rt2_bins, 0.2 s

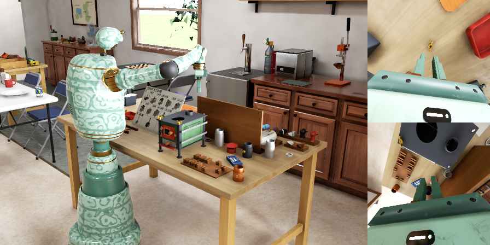R 503 -324 379, 0 0 -100, 45 89 0, 14. L 357 697 68, 0 1 -100, -52 -85 -1, 19. Base. Camera -497 -2192 872, 41 86 -31, 90 -44 0

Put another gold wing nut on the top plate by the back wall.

0 128 128 128 128 128 128 222 134 124 120 127 130 126 211 128 128 128
